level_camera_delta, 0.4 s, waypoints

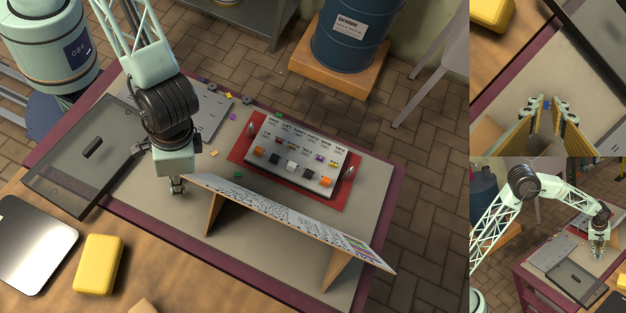R -73 904 424, 0 100 0, -17 0 99, 18. Base. Camera 1800, 7 87 49, 100 -8 0

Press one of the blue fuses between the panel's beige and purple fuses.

R500496509500535500496 B500500500
